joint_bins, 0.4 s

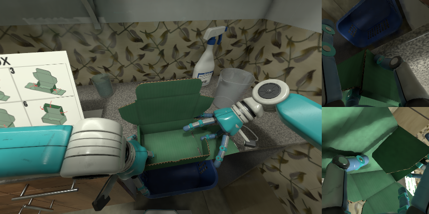R joints 12 17 -19 83 65 -82 -81, 372 -128 34, -10 70 -71, -8 70 71, 82, tips 0 -23 123, 96 0 108, 0 73 124, -83 0 118. L joints 30 25 -77 108 19 -79 14, 294 62 18, 27 -13 -95, -28 94 -21, 6, tips 0 6 123, 79 0 120, 0 -14 120, -79 0 121. Torso joints 646. Base. Head 0 45. Camera 157 0 383, 71 0 -71, 0 -100 0

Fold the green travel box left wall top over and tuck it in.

129 124 125 122 126 133 126 173 128 125 129 128 128 128 128 128 128 128 128 128 128 128 128 128 128 128 128 0 128 128 128 128 128 128 128 128 128 128 128 128 128 128 128 128 128 128
